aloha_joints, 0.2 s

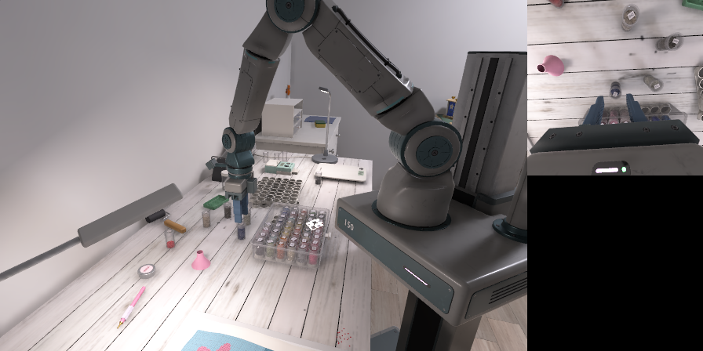R joints 29 40 -20 120 32 26 -35, 361 -307 833, 0 1 -100, -62 -78 0, 40. Torso joints 541. Base. Camera 612 454 1276, -36 -85 -37, -92 39 0
[0.501, 0.702, -0.357, 2.089, 0.553, 0.450, -0.614, 0.37, 0.541, 0.000, 0.000, 0.000]

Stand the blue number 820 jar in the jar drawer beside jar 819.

[0.507, 0.704, -0.352, 2.089, 0.555, 0.445, -0.618, 0.37, 0.541, 0.000, 0.000, 0.000]
